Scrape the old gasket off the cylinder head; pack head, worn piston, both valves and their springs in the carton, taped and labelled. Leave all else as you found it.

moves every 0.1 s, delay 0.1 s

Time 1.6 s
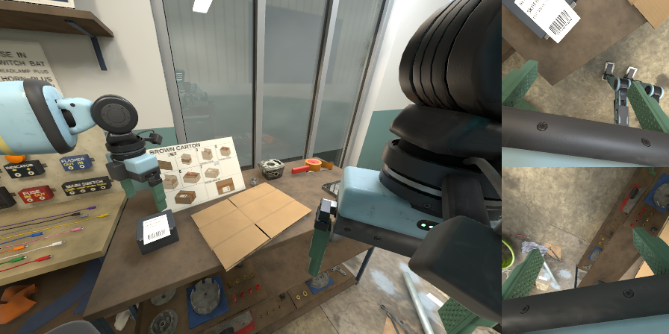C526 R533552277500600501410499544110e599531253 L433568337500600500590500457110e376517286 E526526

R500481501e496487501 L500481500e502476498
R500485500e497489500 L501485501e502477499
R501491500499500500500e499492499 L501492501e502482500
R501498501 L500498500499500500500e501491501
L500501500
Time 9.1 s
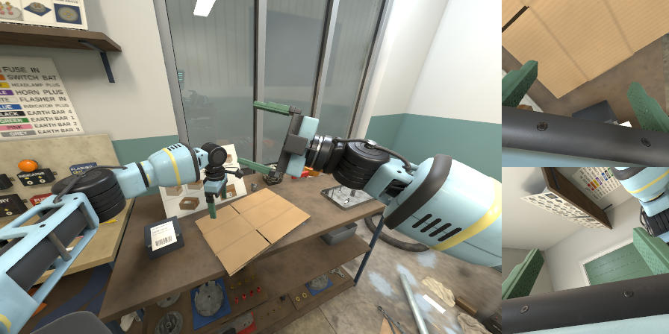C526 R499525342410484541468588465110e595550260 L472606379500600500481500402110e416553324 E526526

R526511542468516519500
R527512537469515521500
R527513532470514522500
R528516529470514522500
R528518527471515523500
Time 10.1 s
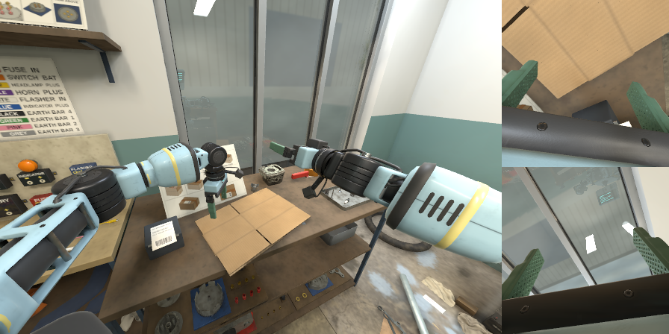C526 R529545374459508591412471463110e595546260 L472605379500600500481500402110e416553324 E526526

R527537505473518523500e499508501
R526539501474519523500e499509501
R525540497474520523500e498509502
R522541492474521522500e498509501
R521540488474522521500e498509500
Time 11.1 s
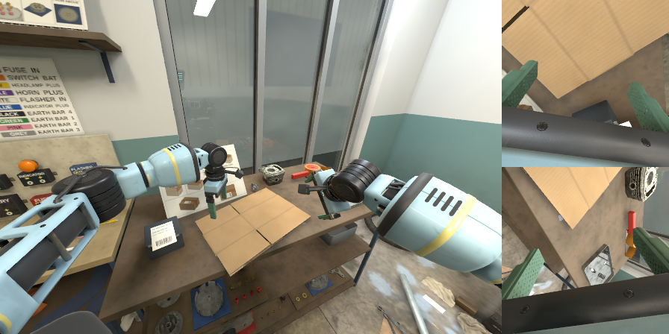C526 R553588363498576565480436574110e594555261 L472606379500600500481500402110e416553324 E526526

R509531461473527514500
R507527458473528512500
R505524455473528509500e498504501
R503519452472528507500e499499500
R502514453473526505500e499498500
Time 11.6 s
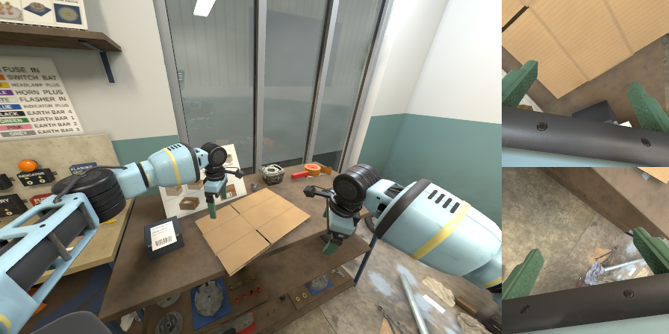C526 R557603340501598521536480591110e593559261 L472605379500600500481500402110e416553324 E526526

R501507471483516503500
R500503490
hold
hold
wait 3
B501497503
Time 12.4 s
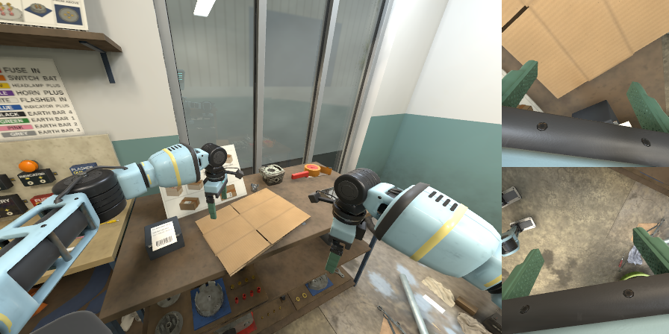C526 R558606330500600500554500584110e593559261 L472606379500600500481500402110e416554324 E526526

B503494506
B505492509
B507489511
B508486514
B510484517
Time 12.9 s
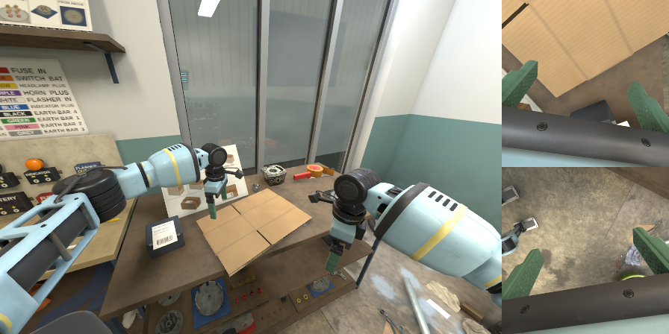C526 R558606330500600500554500584110e593559261 L472606379500600500481500402110e416554324 E526526

B511481520
R501500500499500500500 B513479522
B514476525
B515474527
B516472529
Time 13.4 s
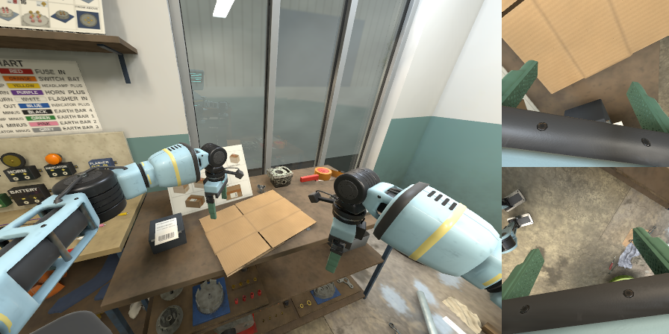C526 R558606330500600500554500584110e593559261 L472606379500600500481500402110e416554324 E526526

B518471531
B519469533
R500501501 B520467535
B521465537
B522465537
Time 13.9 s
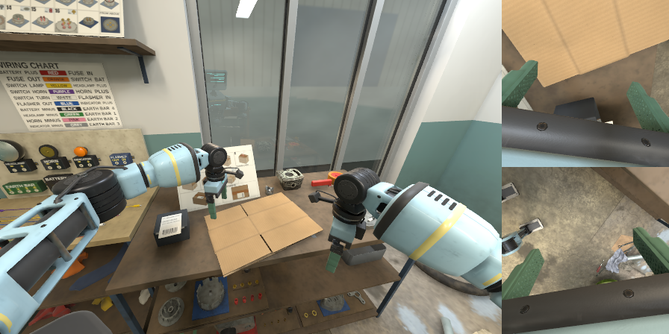C526 R558606330500600500554500584110e593559261 L472606379500600500481500402110e416554324 E526526

B523464538
B523463540
B523462541
B524461541
B524461541
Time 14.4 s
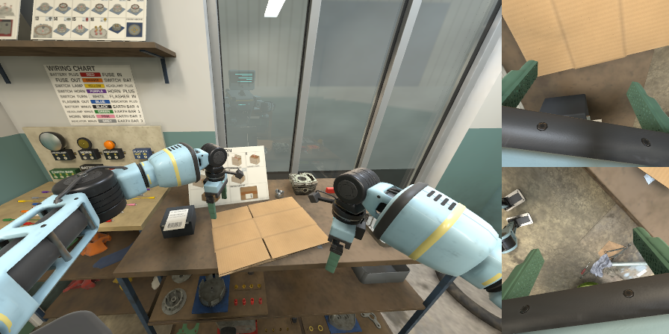C526 R558606330500600500554501584110e592559261 L472606379500600500481500402110e416554324 E526526

B524461541
B524461541
B524462541
B523463540
B523463539
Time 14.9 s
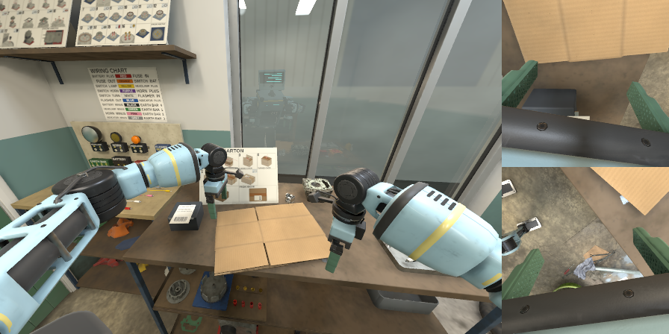C526 R558606330500600500554501584110e592559261 L472606379500600500481500402110e416554324 E526526

B522463538
B522464537
B521466536
B520468535
B519469533
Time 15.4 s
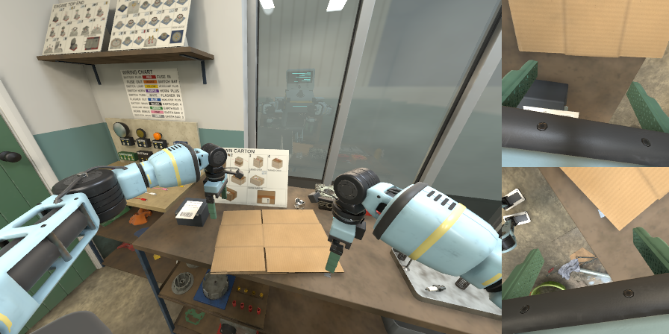C526 R558606330500600500554501584110e592559262 L472606379500600500481500402110e416554324 E526526

B517471531
B516473528
B515475526
B514477524
B512480522
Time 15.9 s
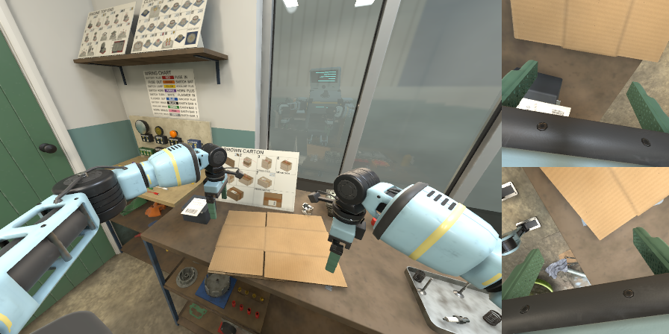C526 R558606330500600500554500584110e592559261 L472606379500600500481500402110e416554324 E526526

B511482519
B509484516
B507487513
B506490511
B504493508
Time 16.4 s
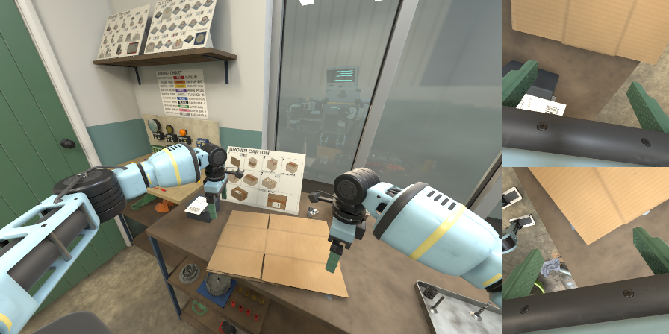C526 R558606330500600500554501584110e592559261 L472606379500600500481500402110e416554324 E526526

B503495505
hold
hold
hold
hold
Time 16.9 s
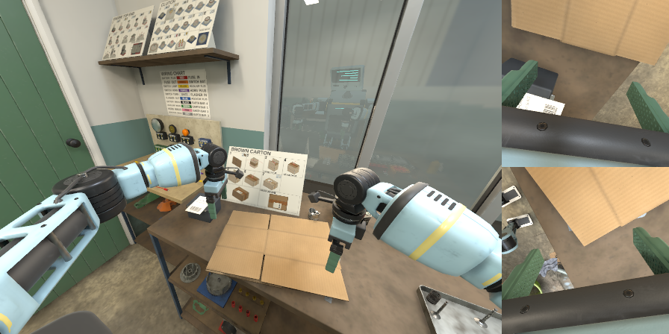C526 R558606330500600500554501584110e592559261 L472606379500600500481500402110e416554324 E526526

E492499
E468497
E435495
E407493
E395492
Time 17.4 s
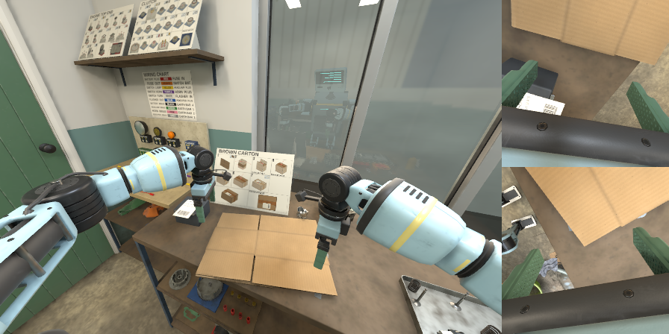C525 R546606336500600500544500590110e588559271 L455606375500600500492500400110e406554314 E520525

E403492
E430495
hold
hold
hold
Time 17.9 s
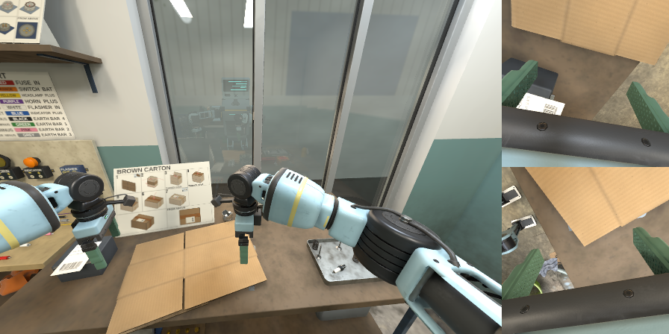C523 R494607345500600500500500600110e560560305 L395607340500600500536500407110e377555264 E494523

hold
hold
hold
L500503500500500500490
L502520499
L505539497500501500500
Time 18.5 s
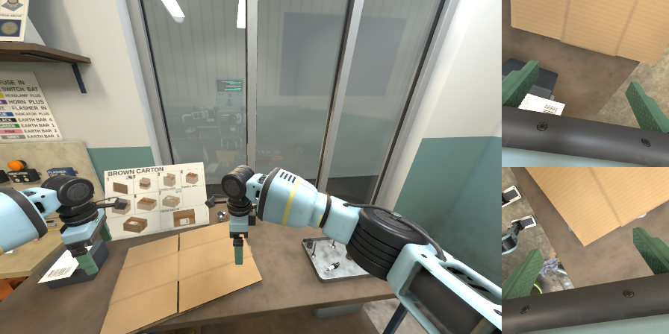C523 R492607345500600500498500600110e559560306 L393608339500600500538500408101e377555262 E493523

L506548496500502500500
L505547497
L503544498
L501539499e504514502
L500532499500500501500e504510502
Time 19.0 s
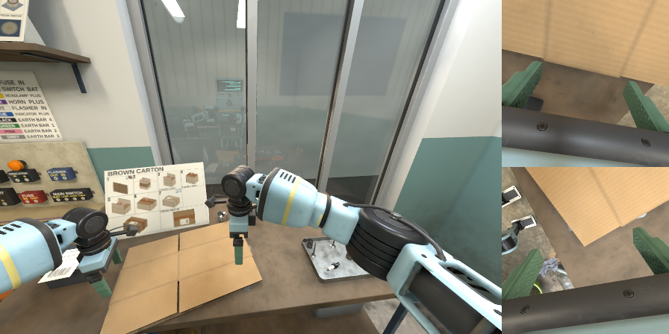C523 R492607345500600500498500600110e559560306 L396633337500600500536500407100e378565261 E493523

L500525499e504509502
L500519500
L500515500
L500517500
hold
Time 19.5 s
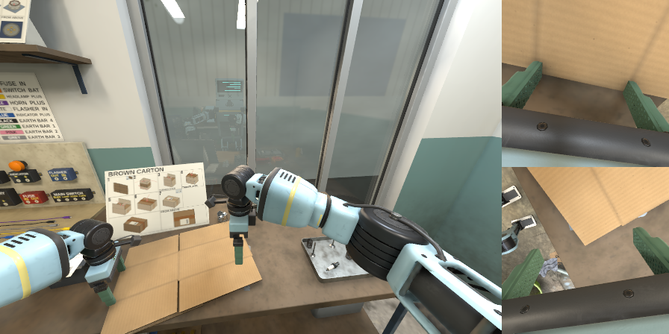C523 R492607345500600500498500600110e558560307 L395641338500600500536500407100e379569264 E493523

hold
hold
L500514500
L500513500
L500512500
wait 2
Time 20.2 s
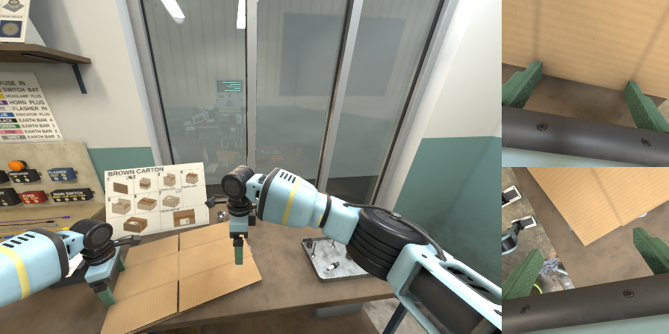C523 R492607345500600500498500600110e558560307 L396640337500600500536500407100e379569263 E493523

R502521502500500500460 L489512502500503501500
R506542502500501500460 L477512503500506501500
R508552502500501500460 L468512504500507501500
R505546502500501500460 L466512503500506502500
R503529501e503511498 L466512502500506502500
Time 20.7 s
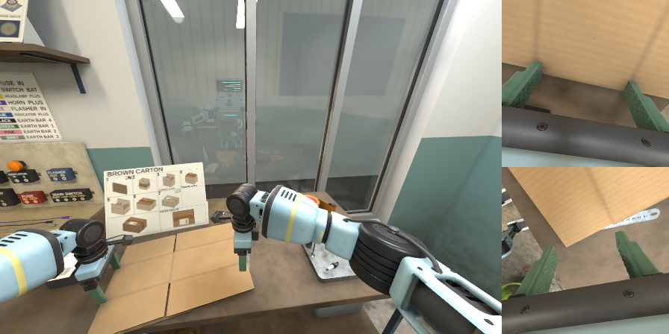C523 R495623345500600500499500600064e560568306 L388640339502600500528500404100e379569263 E493523

R500510501 L468512501500506502500
R499501501 L478512500
hold
hold
hold
hold
